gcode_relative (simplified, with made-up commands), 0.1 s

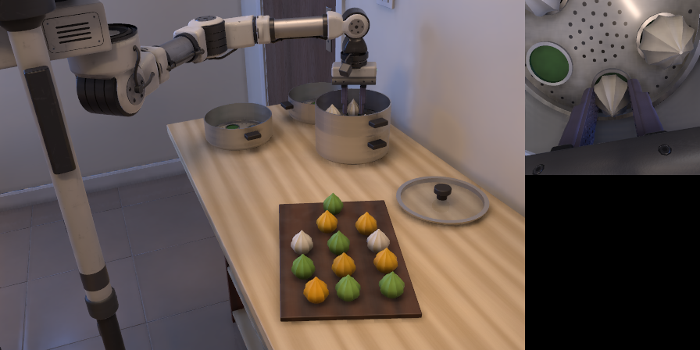R 855 86 90, 0 0 -100, -82 58 0, 32. Base. Camera 94 -1033 644, 35 80 -48, 90 -43 -6

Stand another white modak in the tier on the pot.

G91 G1 X0.0 Y0.0 Z0.0 A0.0 B0.0 C0.0 S51.8
